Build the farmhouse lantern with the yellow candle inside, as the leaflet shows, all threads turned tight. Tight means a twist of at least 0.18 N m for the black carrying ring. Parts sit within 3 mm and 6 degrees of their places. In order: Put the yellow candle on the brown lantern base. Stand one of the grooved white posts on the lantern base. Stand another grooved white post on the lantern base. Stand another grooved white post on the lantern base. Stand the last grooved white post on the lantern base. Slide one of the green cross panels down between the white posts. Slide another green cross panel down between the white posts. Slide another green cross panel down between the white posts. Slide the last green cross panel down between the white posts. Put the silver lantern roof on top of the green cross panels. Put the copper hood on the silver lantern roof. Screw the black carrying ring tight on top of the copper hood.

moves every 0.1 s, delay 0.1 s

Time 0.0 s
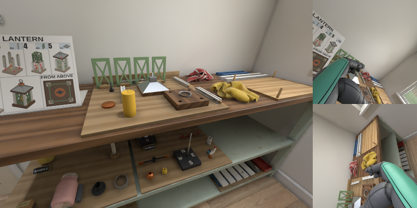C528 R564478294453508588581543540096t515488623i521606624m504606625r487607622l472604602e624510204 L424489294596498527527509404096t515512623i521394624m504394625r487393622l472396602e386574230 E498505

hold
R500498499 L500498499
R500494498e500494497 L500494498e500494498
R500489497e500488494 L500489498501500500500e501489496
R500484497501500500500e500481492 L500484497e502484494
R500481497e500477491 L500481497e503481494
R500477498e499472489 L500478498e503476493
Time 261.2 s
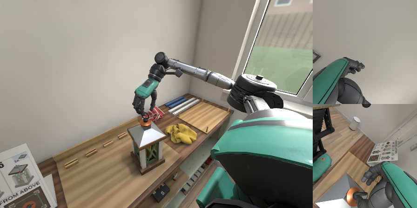C530 R491575366499600500436500424035t514522624i521572625m504573625r488551595l478542551e569538334 L368501259555498584583509446096t515512623i521394624m504394625r487393622l472396602e398578177 E456530

R501500502500473499500r500500502
R501500501500486499500r500501502
Rr500501503
hold
Rr500500502
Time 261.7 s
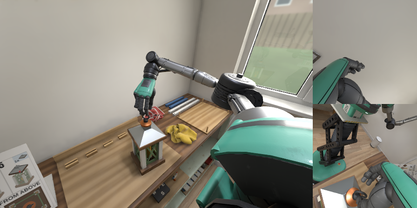C530 R491575367499600500464499407035t514522624i521572625m504573625r488552598l478542551e558538338 L368501259555498584583509446096t515512623i521394624m504394625r487393622l472396602e398578177 E456530

Rr500501502
Rr500501502
Rr500501502
R500501500r500501502
Rr500500502
Rr500500502
Rr500501502
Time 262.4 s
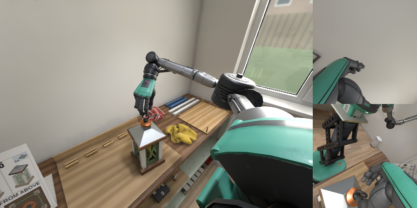C530 R491575367499600500464500407035t514522624i521572625m504573625r488553603l478542551e558538338 L368501259555498584583510446096t515512623i521394624m504394625r487393622l472396602e398578177 E456530

Rr500501502
Rr500501502
Rr500501502
Rr500501502
Rr500501502
Rr500501502
Rr500501502
Rr500501502
Rr500501502
Rr500501502
Rr500501502
Rr500501502
Rr500502502
Rr500502502
Rr500502502
Rr500501502
Rr500501502
Rr500501502
Rr500502502
Rr500502502
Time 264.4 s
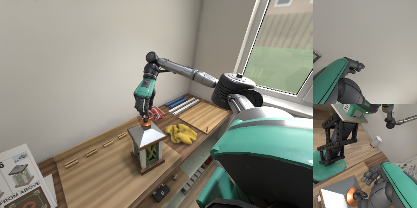C530 R491575367499600500464500407035t514522624i521572625m504573625r488561616l478542551e558538338 L368501259555498584583510446096t515512623i521394624m504394625r487393622l472396602e398578177 E456530

Rr500502502
R500501500r500502502
R500506500501499500500r500502502
R500512500501498499500r500502502
R500515500500497499500r500502502
R500515500r500503502
R500511500r500503502
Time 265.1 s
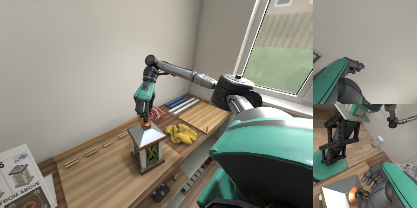C530 R491579367500600500466500406035t514522624i521572625m504573625r488565620l478542551e558540338 L368501259555498584583510446096t515512623i521394624m504394625r487393622l472396602e398578177 E456530

R500507500
hold
hold
hold
Rt501508500r499496501
Rt500507501
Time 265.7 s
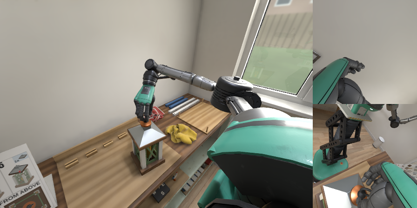C530 R491582367500600500467500406035t514522624i521572625m504573625r488568622l478542551e558541338 L368501259555498584583510446096t515512623i521394624m504394625r487393622l472396602e398578177 E456530

Rt500507501r499495500
Rt501508500r500494499
Rt501510499r500494499
Rt501509499r501494499
Rr501494499
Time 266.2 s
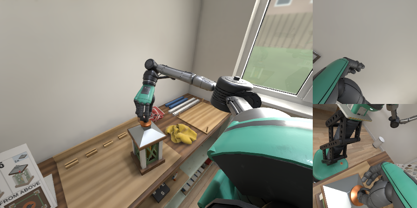C530 R491582367500600500467500406023t515534625i521572625m504573625r487560622l478542551e558541338 L368501259555498584583510446096t515512623i521394624m504394625r487393622l472396602e398578177 E456530

Rr501494498
Rt501505499
Rt501508498r501493497
Rt501511497
Rt501512496r501493497
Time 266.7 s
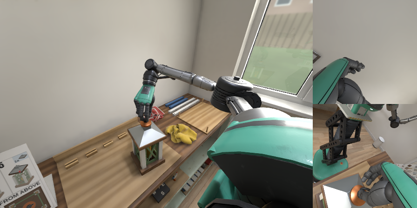C530 R491582367500600500467500406018t515539624i521572625m504573625r488555621l478542551e558541338 L368501259555498584583510446096t515512623i521394624m504394625r487393622l472396602e398578177 E456530

Rt500510496r500493497
Rt499506497
Rt498502498
hold
R500499499500504500500
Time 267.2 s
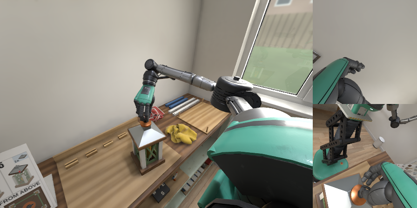C530 R491583367500600500467500405013t515544622i521572625m504573625r487552620l478542551e558541338 L368501259555498584583509446096t515512623i521394624m504394625r487393622l472396602e398578177 E456530

R499499498500511500500
R499499498500516501500
R500499498500518501500
R500499498500518500500
R499499498500518500500
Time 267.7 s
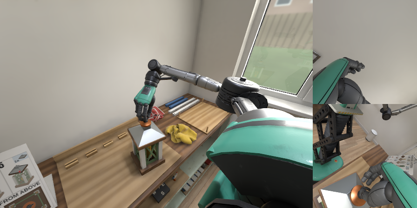C530 R491583366500600500450500413016t514541623i521572625m504573625r487552620l478542551e562541337 L368501259555498584583510446096t515512623i521394624m504394625r487393622l472396602e398578177 E456530

R499499499500518500500
R499499499500519500500
R498499498500519500500
R499499498500518501500
R499500499501518501500r501499499
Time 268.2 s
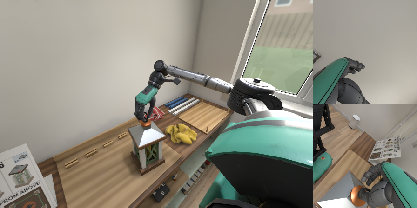C530 R490582365501600500425501433018t513539623i521572625m504573625r487553620l478542551e570541334 L368501259555498584583509446096t515512623i521394624m504394625r487393622l472396602e398578177 E456530

R499500499500518500500r502498499
R498500499500518500500r502495498
R498500499500518500500r502492497
R498500500500515500500r501492497
R499500500
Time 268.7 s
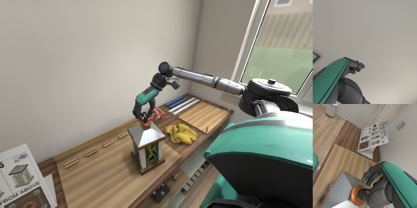C530 R489582365501600500409501459020t512538624i521572625m504573625r488557622l478542551e577540330 L368501259555498584583510446096t515512623i521394624m504394625r487393622l472396602e398578177 E456530

hold
hold
hold
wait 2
R499500500500509500500
R498500500500516500500
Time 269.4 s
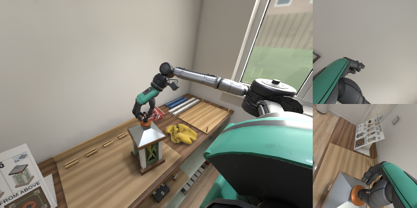C530 R489582365501600500406501466020t511537624i521572625m504573625r488557622l478542551e578540329 L368501259555498584583510446096t515512623i521394624m504394625r487393622l472396602e398578177 E456530

R498500500500520500500
R499500500500519501500
R499500500500513501500
hold
hold
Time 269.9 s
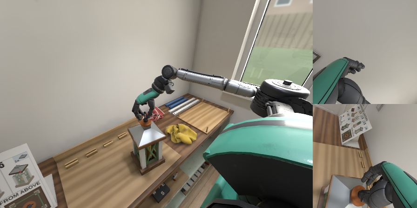C530 R488582365500600500400500492023t510535624i521572625m504573625r488559622l478542551e583539326 L368501259555498584583510446096t515512623i521394624m504394625r487393622l472396602e398578177 E456530

hold
R500501501500505499500
R499501500500509499500
R500501500500508500500
hold
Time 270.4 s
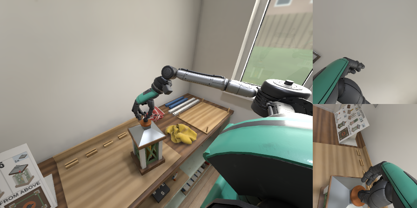C530 R488582365501600500400501499023t509534624i521572625m504573625r488559622l478542551e583539326 L368501259555498584583510446096t515512623i521394624m504394625r487393622l472396602e398578177 E456530

hold
R500501501
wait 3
Rt500490500r501504499
Rt501491500
Rt501490500r502504499
Rt499489499r501505500
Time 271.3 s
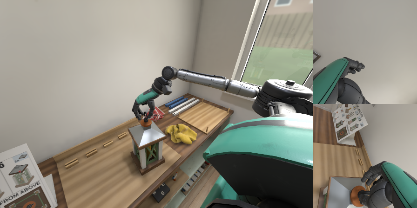C530 R488582365500600500400500501029t509529624i521572625m504573625r489562621l478542551e584539325 L368501259555498584583510446096t515512623i521394624m504394625r487393622l472396602e398578177 E456530

R500499500t499495500r500506500
Rt499498500r499507501
Rt501502500r498506501
Rr498503500
Rt501502500
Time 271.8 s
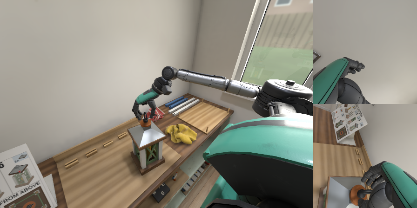C530 R488582365500600500400500501036t509521624i521572625m504573625r489570622l478542551e584539325 L368501259555498584583510446096t515512623i521394624m504394625r487393622l472396602e398578177 E456530

Rt501501500
hold
hold
R500486500
R500472500499501500500
R501460501496506503500
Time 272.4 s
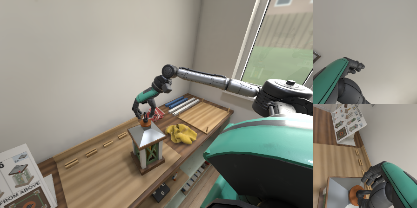C530 R488579365500600500400500501035t510523624i521572625m504573625r487571622l478542551e584539325 L368501259555498584583510446096t515512623i521394624m504394625r487393622l472396602e398578177 E456530

R501457501491512505500
R502459500487517507500
R503463498485520509500
R504466496485521509500
R505467493485521509500
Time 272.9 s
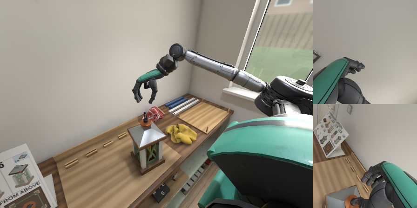C530 R488559364487598483404492528035t510523624i521572625m504573625r487571622l478542551e585537324 L368501259555498584583510446096t515512623i521394624m504394625r487393622l472396602e398578177 E456530

R505467491484521510500
R506467488484522510500e516501485
R507468485485522510500e516504484 Le499501500
R508467482485521510500
R509465479485521510500
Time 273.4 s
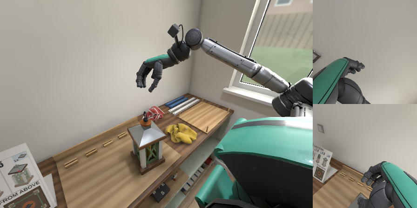C530 R490541357461586468424489564035t510523624i521572625m504573625r487571622l478542551e593536317 L368501259555498584583509446096t515512623i521394624m504394625r487393622l472396602e398577177 E456530

R511467476485521510500
R512467471485522511500
R512468470486521511500e516506477
R510475474489516508500
R507483482493509505500
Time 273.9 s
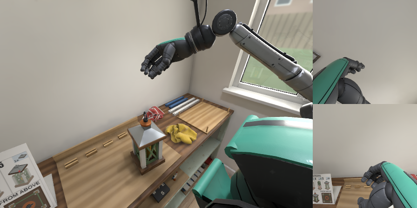C530 R495524344434568468454497589035t510523624i521572625m504573625r487571622l478542551e601539306 L368501259555498584583510446096t515512623i521394624m504394625r487393622l472396602e398578177 E456530

R503493492496504502500
R500498498
hold
hold
hold
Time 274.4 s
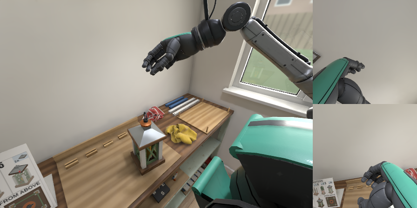C530 R496521341430565469459500591035t510523624i521572625m504573625r487571622l478542551e603540302 L368501259555498584583509446096t515512623i521394624m504394625r487393622l472396602e398578177 E456530

hold
hold
hold
hold
hold
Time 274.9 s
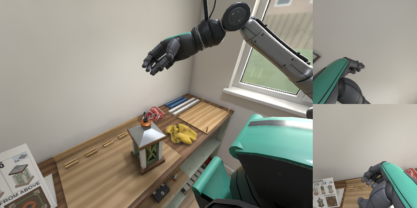C530 R496521341430565469459500591035t510523624i521572625m504573625r487571622l478542551e603540303 L368501259555498584583510446096t515512623i521394624m504394625r487393622l472396602e398578177 E456530

hold
hold
hold
hold
hold
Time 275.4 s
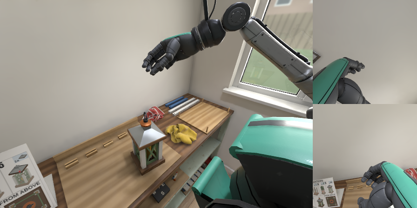C530 R496521341430565469459500591035t510523624i521572625m504573625r487571622l478542551e603540303 L368501259555498584583510446096t515512623i521394624m504394625r487393622l472396602e398578177 E456530

done
